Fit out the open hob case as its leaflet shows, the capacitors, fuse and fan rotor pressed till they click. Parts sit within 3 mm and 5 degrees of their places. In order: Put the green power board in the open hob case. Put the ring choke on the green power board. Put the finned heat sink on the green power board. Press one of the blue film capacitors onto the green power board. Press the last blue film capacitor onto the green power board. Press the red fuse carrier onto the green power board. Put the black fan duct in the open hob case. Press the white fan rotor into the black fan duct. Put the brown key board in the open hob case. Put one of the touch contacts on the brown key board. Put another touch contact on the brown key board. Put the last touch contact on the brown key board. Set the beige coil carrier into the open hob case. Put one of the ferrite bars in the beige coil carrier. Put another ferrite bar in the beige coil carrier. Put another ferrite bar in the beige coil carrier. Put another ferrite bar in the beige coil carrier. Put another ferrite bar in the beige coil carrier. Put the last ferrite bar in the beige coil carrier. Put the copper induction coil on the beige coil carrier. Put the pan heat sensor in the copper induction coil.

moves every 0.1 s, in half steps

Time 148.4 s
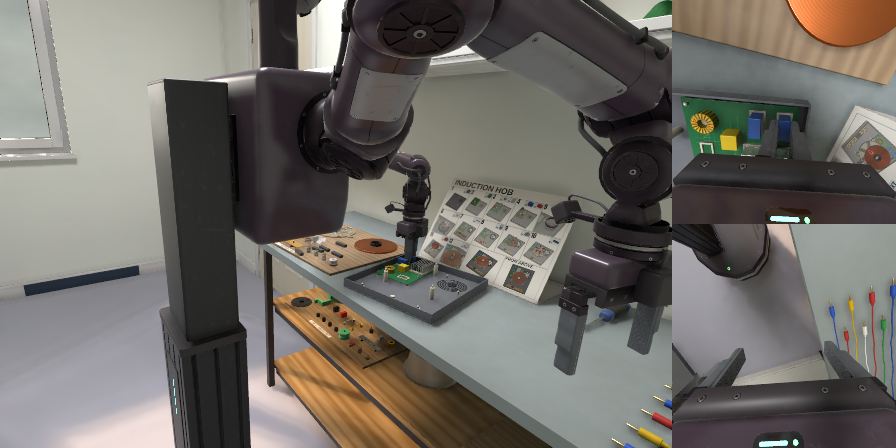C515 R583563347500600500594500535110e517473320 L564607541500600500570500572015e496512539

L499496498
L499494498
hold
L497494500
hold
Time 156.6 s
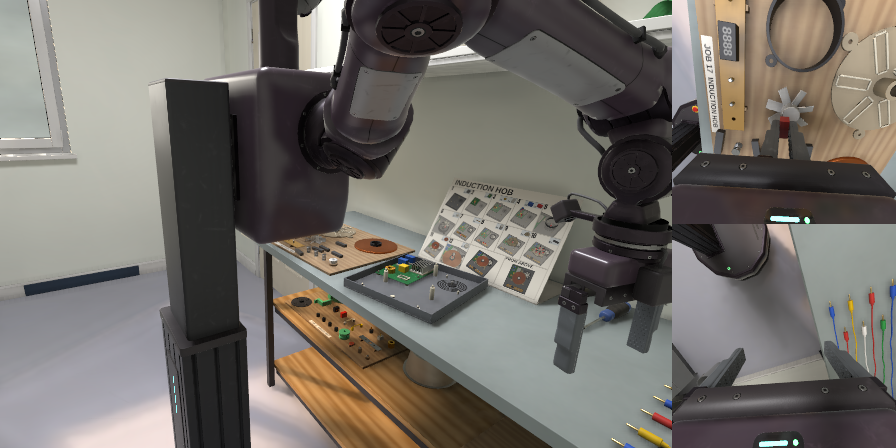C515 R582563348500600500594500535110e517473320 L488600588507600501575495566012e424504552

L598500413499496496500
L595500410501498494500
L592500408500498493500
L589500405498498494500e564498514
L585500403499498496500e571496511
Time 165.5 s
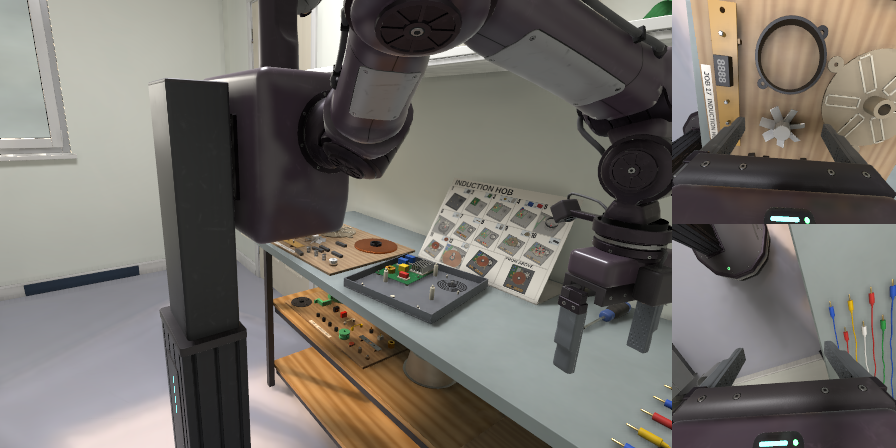C515 R582563348500600500594500535110e517473320 L480601600500600499578501563106e430503554

L441504572502504499500
L452504556
L466502539
L479500525
L489500513
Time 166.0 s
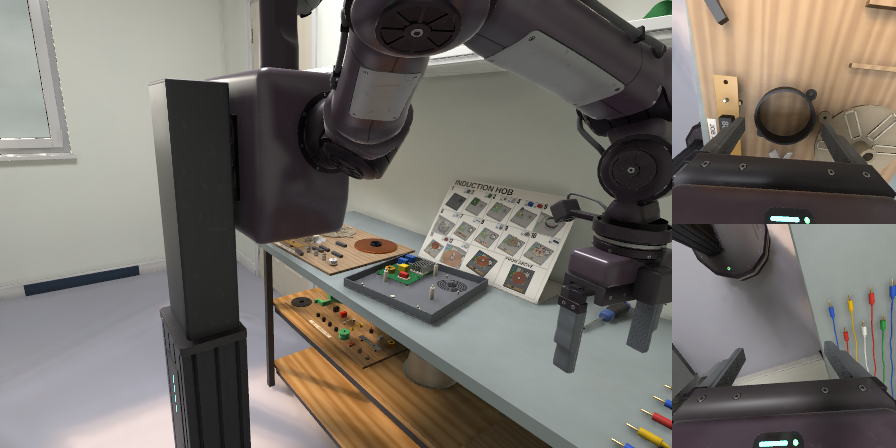C515 R582563348500600500594500535110e516473320 L468602615500600500579500562106e434504555

hold
hold
hold
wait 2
L501498494
hold
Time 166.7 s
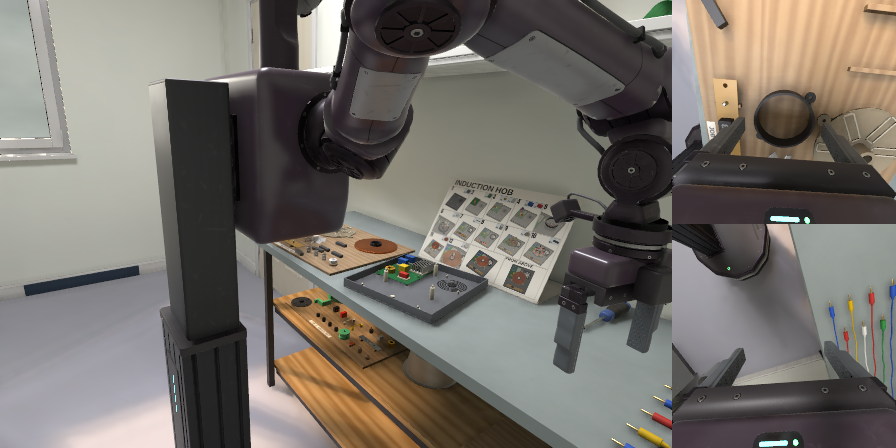C515 R582563348500600500594500535110e516473320 L468602615500600500579500562106e434504555

hold
hold
L499512498500502500500
L500526497
L499530498
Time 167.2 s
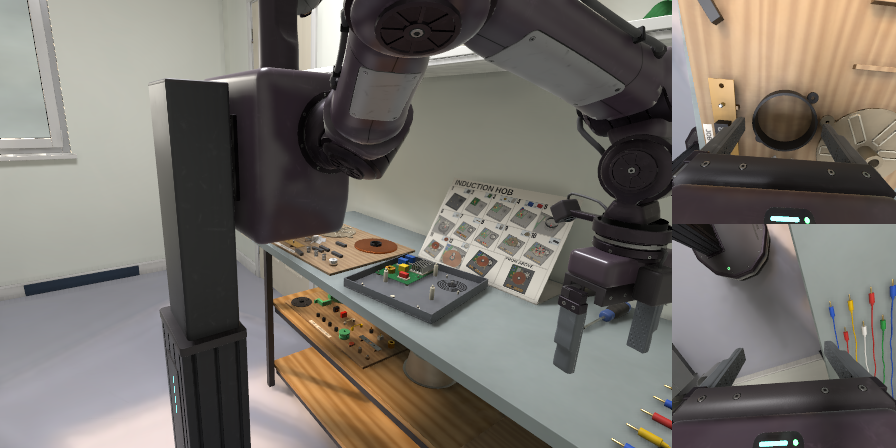C515 R582563348500600500594500535110e516473320 L468606615500600500579500561106e435505555

L500524500
L499512498
hold
hold
L500498497500500500484
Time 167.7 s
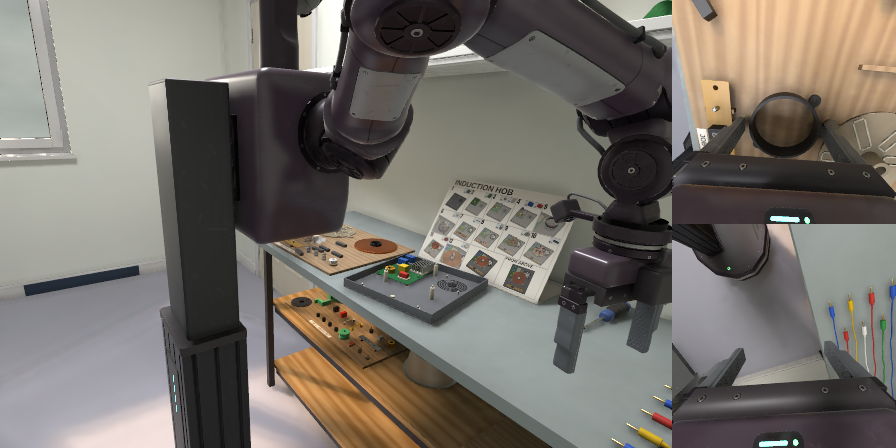C515 R582563348500600500594500535110e516473320 L468609615500600500579500561106e436507555

hold
hold
hold
hold
hold
L500478497
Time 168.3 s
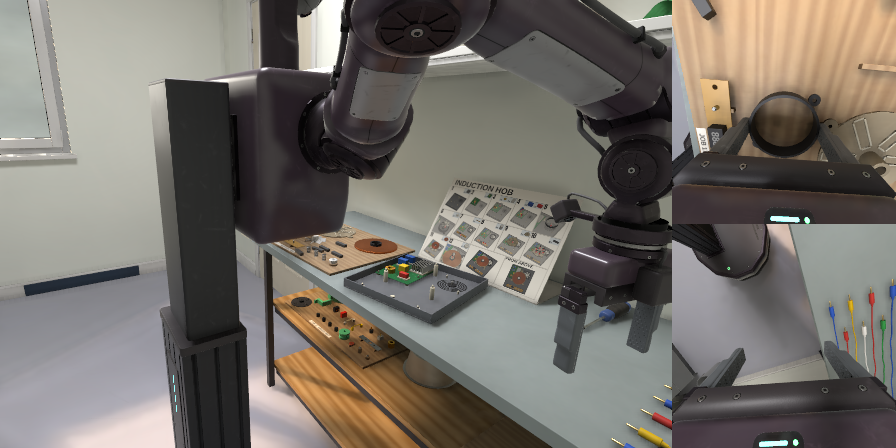C515 R582563348500600500594500535110e516473320 L468608615500600500579500561092e437507555

L510458490
L541450471502498499500
L574454449
L598470435500498500500
L610488427e537488508
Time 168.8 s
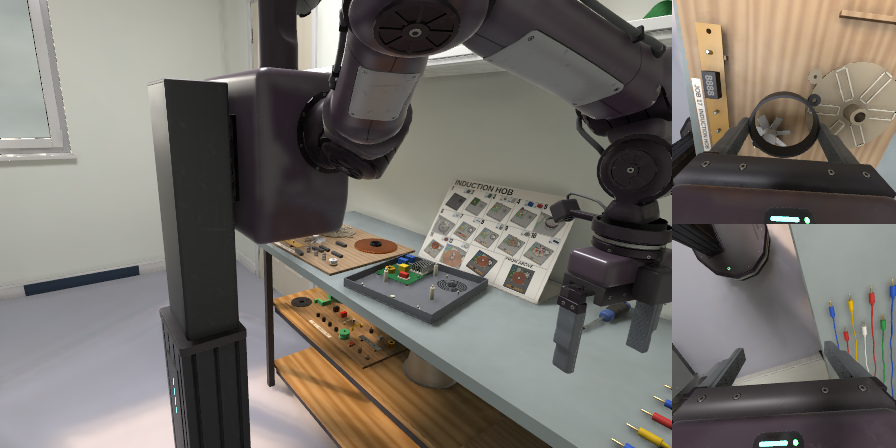C515 R582563348500600500594500535110e516473320 L486598603500600500578499562092e435503555

L610498424498496501500
L613496424500496500500
L609498422500496500500
L608496421
L606496417499498498500
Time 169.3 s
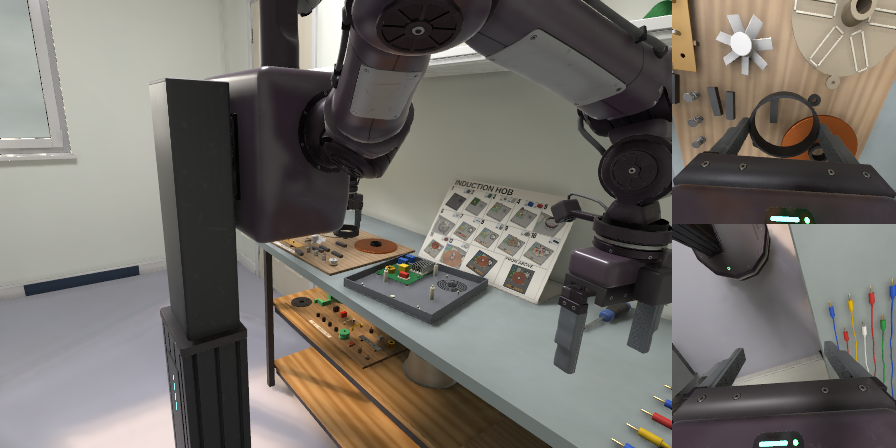C515 R582563348500600500594500535110e516473320 L517598582500600500576500565092e451503556

Re503500500 L603496417499496498500e580498492
L601496414
L598496410500498500500
L594498404500496500500e587502475
L591498401e592490467
